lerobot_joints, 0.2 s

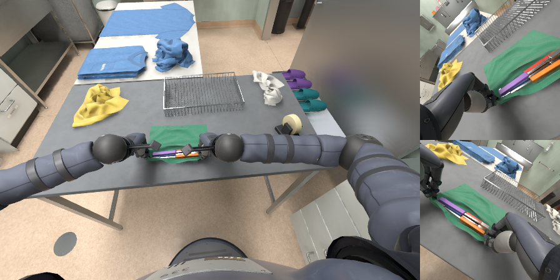R joints 55 33 -85 118 23 -74 86, 456 -14 880, -2 21 -98, 99 11 0, 0, tips 16 42 125, 22 53 126, 4 47 125, -13 47 121, -28 49 109. L joints 51 55 -76 121 27 -72 72, 480 195 877, -2 0 -100, -100 0 2, 0, tips 15 -40 125, 22 -51 126, 4 -49 126, -13 -47 121, -28 -49 109. Torso joints 736. Base. Head -6 54. Camera 123 -7 1437, 58 -6 -81, -10 -99 0
{"right_j1.pos": 54.8, "right_j2.pos": 32.7, "right_j3.pos": -84.6, "right_j4.pos": 118.2, "right_j5.pos": 22.5, "right_j6.pos": -74.2, "right_j7.pos": 86.2, "right_grip.pos": 0, "right_thumb_x.pos": 15.5, "right_thumb_y.pos": 41.9, "right_thumb_z.pos": 124.8, "right_index_x.pos": 21.5, "right_index_y.pos": 52.7, "right_index_z.pos": 126.3, "right_middle_x.pos": 3.8, "right_middle_y.pos": 47.4, "right_middle_z.pos": 125.3, "right_ring_x.pos": -12.9, "right_ring_y.pos": 47.1, "right_ring_z.pos": 121.4, "right_little_x.pos": -27.6, "right_little_y.pos": 48.8, "right_little_z.pos": 109.5, "left_j1.pos": 50.6, "left_j2.pos": 54.6, "left_j3.pos": -76.1, "left_j4.pos": 121.2, "left_j5.pos": 27.4, "left_j6.pos": -71.6, "left_j7.pos": 71.9, "left_grip.pos": 0, "left_thumb_x.pos": 15.2, "left_thumb_y.pos": -40.3, "left_thumb_z.pos": 125.4, "left_index_x.pos": 21.6, "left_index_y.pos": -51.5, "left_index_z.pos": 126.0, "left_middle_x.pos": 4.2, "left_middle_y.pos": -49.3, "left_middle_z.pos": 126.3, "left_ring_x.pos": -12.7, "left_ring_y.pos": -47.0, "left_ring_z.pos": 121.2, "left_little_x.pos": -28.0, "left_little_y.pos": -49.1, "left_little_z.pos": 109.5, "t1.pos": 736.0, "forward.pos": 0.0, "left.pos": 0.0, "turn_left.pos": 0.0, "pan.pos": -5.8, "tilt.pos": 54.3}

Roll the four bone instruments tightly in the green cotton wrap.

{"right_j1.pos": 54.9, "right_j2.pos": 32.8, "right_j3.pos": -84.5, "right_j4.pos": 118.2, "right_j5.pos": 22.7, "right_j6.pos": -74.1, "right_j7.pos": 86.0, "right_grip.pos": 0, "right_thumb_x.pos": 17.1, "right_thumb_y.pos": 65.5, "right_thumb_z.pos": 114.5, "right_index_x.pos": 20.2, "right_index_y.pos": 38.6, "right_index_z.pos": 120.3, "right_middle_x.pos": 4.7, "right_middle_y.pos": 40.9, "right_middle_z.pos": 121.8, "right_ring_x.pos": -12.8, "right_ring_y.pos": 47.8, "right_ring_z.pos": 121.9, "right_little_x.pos": -28.0, "right_little_y.pos": 49.6, "right_little_z.pos": 109.4, "left_j1.pos": 50.9, "left_j2.pos": 54.6, "left_j3.pos": -75.9, "left_j4.pos": 120.9, "left_j5.pos": 27.9, "left_j6.pos": -71.6, "left_j7.pos": 71.5, "left_grip.pos": 0, "left_thumb_x.pos": 16.0, "left_thumb_y.pos": -54.9, "left_thumb_z.pos": 120.0, "left_index_x.pos": 20.5, "left_index_y.pos": -43.3, "left_index_z.pos": 123.0, "left_middle_x.pos": 4.7, "left_middle_y.pos": -44.7, "left_middle_z.pos": 123.4, "left_ring_x.pos": -12.7, "left_ring_y.pos": -46.9, "left_ring_z.pos": 121.2, "left_little_x.pos": -27.9, "left_little_y.pos": -49.8, "left_little_z.pos": 109.3, "t1.pos": 736.1, "forward.pos": 0.0, "left.pos": 0.0, "turn_left.pos": 0.0, "pan.pos": -6.0, "tilt.pos": 54.3}
